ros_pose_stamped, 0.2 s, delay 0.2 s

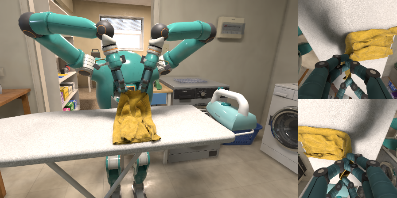R 429 -48 1010, 4 26 -96, -99 -8 -7, 0, tips 0 -4 144, 12 6 147, -12 -4 144. L 438 36 1011, 2 -28 -96, 97 -21 8, 0, tips 0 3 145, 12 -5 146, -12 -1 146. Camera 1115 -94 1165, -94 22 -28, 22 98 2
right_pose: {position: {x: 0.4292, y: -0.0483, z: 1.0104}, orientation: {x: -0.732, y: 0.668, z: 0.073, w: 0.114}}
right_gripper: {position: 0.0000}
right_thumb: {thumb_x: 0.0000, thumb_y: -0.0040, thumb_z: 0.1444}
right_index: {index_x: 0.0115, index_y: 0.0060, index_z: 0.1472}
right_middle: {middle_x: -0.0115, middle_y: -0.0044, middle_z: 0.1444}
left_pose: {position: {x: 0.4378, y: 0.0364, z: 1.0108}, orientation: {x: 0.774, y: 0.618, z: -0.081, w: 0.116}}
left_gripper: {position: 0.0000}
left_thumb: {thumb_x: 0.0000, thumb_y: 0.0031, thumb_z: 0.1448}
left_index: {index_x: 0.0115, index_y: -0.0049, index_z: 0.1464}
left_middle: {middle_x: -0.0115, middle_y: -0.0009, middle_z: 0.1457}

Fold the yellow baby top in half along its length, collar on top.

right_pose: {position: {x: 0.4536, y: -0.0503, z: 1.0295}, orientation: {x: -0.711, y: 0.690, z: 0.080, w: 0.107}}
right_gripper: {position: 0.0001}
right_thumb: {thumb_x: 0.0000, thumb_y: 0.0203, thumb_z: 0.1287}
right_index: {index_x: 0.0115, index_y: -0.0163, index_z: 0.1350}
right_middle: {middle_x: -0.0115, middle_y: -0.0195, middle_z: 0.1346}
left_pose: {position: {x: 0.4617, y: 0.0336, z: 1.0296}, orientation: {x: 0.754, y: 0.641, z: -0.092, w: 0.108}}
left_thumb: {thumb_x: 0.0000, thumb_y: -0.0220, thumb_z: 0.1288}
left_index: {index_x: 0.0115, index_y: 0.0158, index_z: 0.1344}
left_middle: {middle_x: -0.0115, middle_y: 0.0176, middle_z: 0.1344}
